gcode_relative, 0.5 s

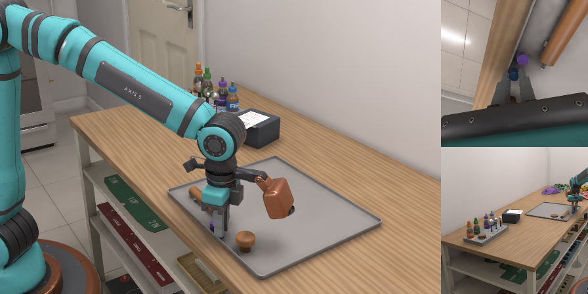R 561 -374 27, 0 0 -100, 65 76 0, 16. Base. Camera 275 -1255 680, 28 86 -44, 95 -30 0

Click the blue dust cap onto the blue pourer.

G91 G1 X12.1 Y32.8 Z38.6 A0.0 B0.0 C0.0 S7.7
